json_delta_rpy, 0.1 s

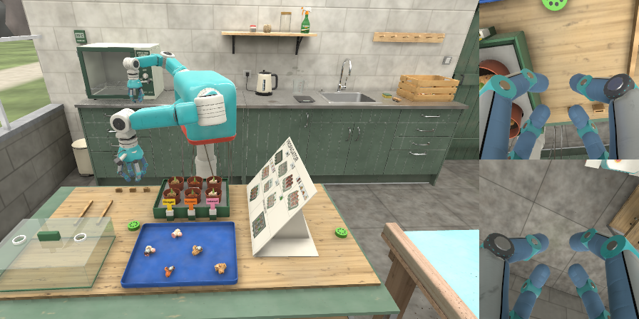R 327 -393 246, 0 0 -100, 58 81 0, 30, tips 0 -22 123, 22 0 124, 0 22 123, -22 0 123. L 374 464 179, 0 -1 -100, 94 35 -1, 30, tips 0 22 123, 22 0 123, 0 -21 123, -22 0 123. Base. Camera 328 1418 692, -32 -84 -45, -94 35 2

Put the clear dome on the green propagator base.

{"base": {"forward": 27.1, "left": 1.1, "turn_left": -2.1}}
